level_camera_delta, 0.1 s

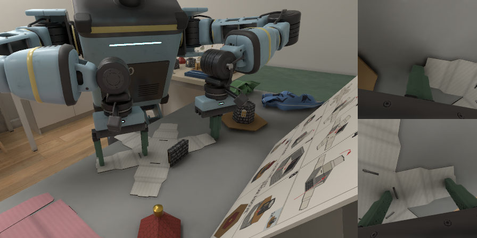R -146 322 455, -2 100 -1, -92 -2 -40, 99. L 104 321 560, 2 100 0, -92 2 -39, 0. Base. Camera 337, -1 44 90, 100 1 0

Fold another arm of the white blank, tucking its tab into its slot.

R500507500499500502501 L495488498494501515501 B500500500
